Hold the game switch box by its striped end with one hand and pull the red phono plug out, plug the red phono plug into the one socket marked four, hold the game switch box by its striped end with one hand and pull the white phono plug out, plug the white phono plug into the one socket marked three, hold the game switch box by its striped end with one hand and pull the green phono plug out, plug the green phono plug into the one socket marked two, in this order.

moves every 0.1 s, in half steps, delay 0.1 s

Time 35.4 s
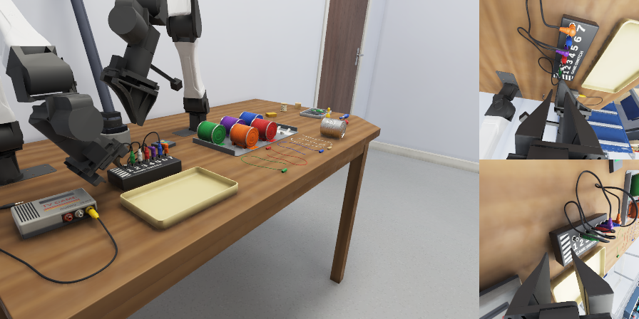C521 R433571403538582542557443559040 L443545419470590468575502434024

R491468477497500500535 L517472514500500500540
R479436459 L532448530500500500540
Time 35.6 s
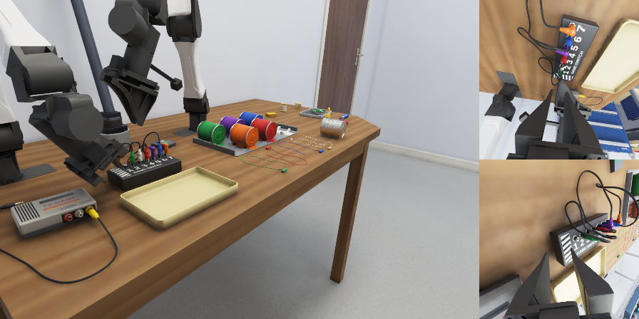C521 R433570403538583542557444559041 L443545420470590468575502434024

R470414454 L541436542500502500540
R464410462 L541438548500502500525
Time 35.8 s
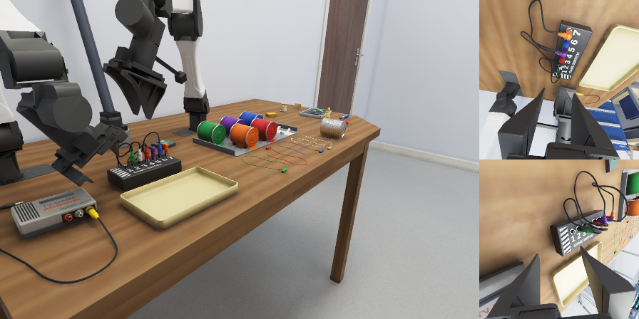C521 R431563399538583541557444560075 L447539423470590468575501434061

R466420472 L535446542
R471434481 L527456536
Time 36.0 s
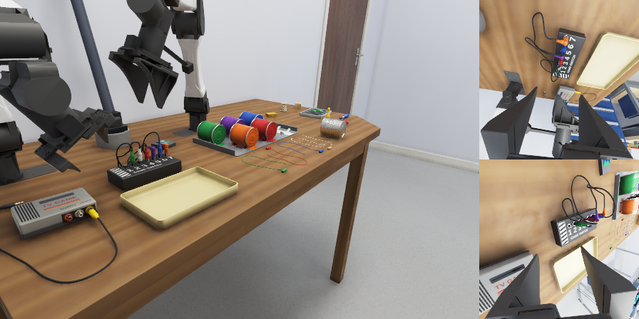C521 R428555395538583540558445560075 L451534427470590468575501434075

R484460491 L515472523
R493480496
